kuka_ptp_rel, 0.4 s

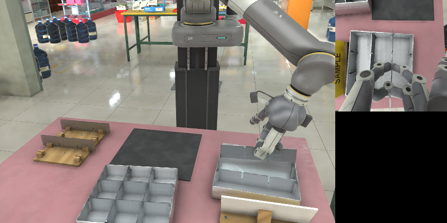R joints 2 71 45 76 145 -91 97, 630 170 888, -10 -37 -92, -98 22 1, 0, tips 0 -10 175, 30 123 159, 0 11 175, -30 -26 119. Torso joints 867. Camera 1329 -23 1350, -89 -9 -44, -8 100 -4

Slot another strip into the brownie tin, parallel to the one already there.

PTP_REL {A1 -0.76, A2 1.46, A3 -0.41, A4 -1.42, A5 -0.22, A6 -0.84, A7 0.27}
